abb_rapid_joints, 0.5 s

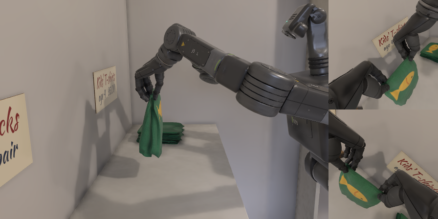R joints 111 28 -67 83 70 -92 47, 604 -107 299, 1 7 -100, 99 10 1, 0, tips 16 36 124, 22 52 126, 2 50 126, -13 47 121, -28 49 109. L joints 116 27 -79 81 87 -67 38, 606 19 299, 2 -26 -97, -91 40 -13, 2, tips 17 -33 125, 21 -52 126, 6 -49 126, -12 -47 121, -27 -49 109. Torso joints 182. Base. Camera 556 998 459, 1 -98 -21, -100 0 -3
T_ROB_R: MoveAbsJ [111.2,28.1,-66.5,83.3,70.4,-92.1,47.1], vmax, fine, tool0;
T_ROB_R: g_MoveTo 0.1;
T_ROB_R: Set_thumb [16.3,35.5,124.4];
T_ROB_R: Set_index [21.7,51.6,126.1];
T_ROB_R: Set_middle [1.5,49.6,125.8];
T_ROB_R: Set_ring [-12.9,47.4,121.2];
T_ROB_R: Set_little [-28.1,49.3,109.4];
T_ROB_L: MoveAbsJ [116.3,26.8,-79.0,81.2,87.4,-66.7,38.3], vmax, fine, tool0;
T_ROB_L: g_MoveTo 2.1;
T_ROB_L: Set_thumb [17.3,-33.4,124.8];
T_ROB_L: Set_index [21.4,-51.8,126.1];
T_ROB_L: Set_middle [5.8,-49.3,125.9];
T_ROB_L: Set_ring [-12.5,-46.7,121.4];
T_ROB_L: Set_little [-27.2,-48.8,109.3];
Set_torso [181.6];
Set_base [0.0,0.0,0.0];

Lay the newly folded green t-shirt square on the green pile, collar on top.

T_ROB_R: MoveAbsJ [110.0,38.3,-63.9,90.7,75.9,-92.7,41.4], vmax, fine, tool0;
T_ROB_R: g_MoveTo 0.0;
T_ROB_R: Set_thumb [20.3,75.5,103.3];
T_ROB_R: Set_index [18.0,26.2,113.2];
T_ROB_R: Set_middle [5.5,37.6,119.1];
T_ROB_R: Set_ring [-12.9,47.2,121.2];
T_ROB_R: Set_little [-28.0,49.3,109.4];
T_ROB_L: MoveAbsJ [118.9,21.4,-80.5,86.6,82.6,-68.5,53.8], vmax, fine, tool0;
T_ROB_L: g_MoveTo 0.5;
T_ROB_L: Set_thumb [20.5,-74.2,104.5];
T_ROB_L: Set_index [18.3,-25.9,113.1];
T_ROB_L: Set_middle [4.9,-36.6,118.8];
T_ROB_L: Set_ring [-12.4,-47.0,121.1];
T_ROB_L: Set_little [-27.1,-48.8,109.3];
Set_torso [183.7];
Set_base [-0.2,0.0,0.0];
